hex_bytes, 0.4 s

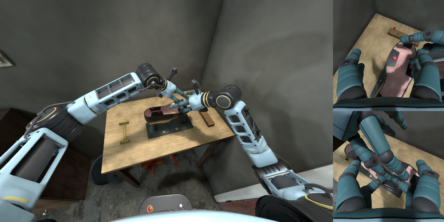R 77 387 393, -57 63 52, 67 0 74, 112, tips 19 -67 131, 19 66 131, -19 12 130, -19 -13 130. L 47 376 444, 50 75 44, 66 0 -75, 112, tips 19 66 131, 19 -66 131, -19 -66 131, -19 65 131. Base. Head -5 49. Camera 598, 0 75 66, 100 0 0

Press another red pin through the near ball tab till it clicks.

7E27FD82080080080000A8008008008008008008008008008008008007CA804847800800800000800800800800800800800800800800800800800800800800800
